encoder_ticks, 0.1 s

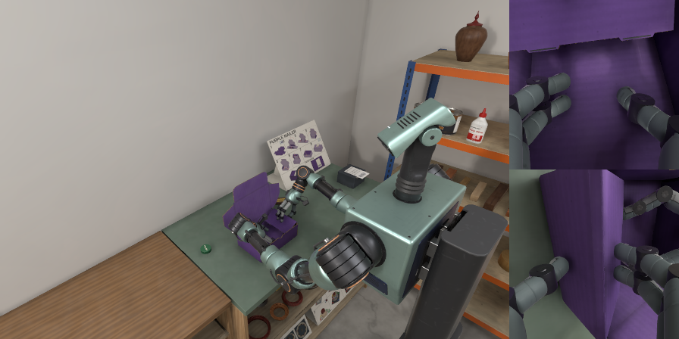R joints 35 1 69 41 -102 -83, 587 -100 62, -2 63 -77, -3 77 63, 41, tips 0 -32 144, 12 26 146, -12 25 146. L joints 32 -9 64 35 -90 -2, 584 -1 23, 2 -69 -73, -99 9 -12, 43, tips 0 30 146, 12 -30 146, -12 -30 147. Torso joints 754. Base. Camera -194 714 1008, 66 -55 -51, -66 -75 -4
2445,2062,2831,2518,887,1099,41,0,-32,144,12,26,146,-12,25,146,2410,1943,2773,2450,1023,2029,43,0,30,146,12,-30,146,-12,-30,147,754,0,0,2048

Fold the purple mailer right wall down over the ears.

2452,2027,2837,2404,871,1099,34,0,-29,144,12,22,146,-12,22,146,2407,1943,2762,2443,1035,2019,45,0,33,147,12,-30,146,-12,-31,147,753,0,0,2048
